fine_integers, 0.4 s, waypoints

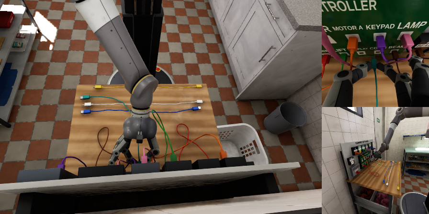R 722 -102 887, 68 -10 -73, -18 -98 -3, 11, tips 0 -21 176, 30 94 177, 0 13 177, -30 94 177. Camera 862 -120 1565, -45 17 -88, 16 98 11
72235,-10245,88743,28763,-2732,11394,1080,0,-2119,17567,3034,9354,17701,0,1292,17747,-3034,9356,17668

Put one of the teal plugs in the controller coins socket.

72543,-11420,88726,28743,-3083,11432,15,0,-1258,17252,3034,9404,17627,0,48,17228,-3034,9431,17677
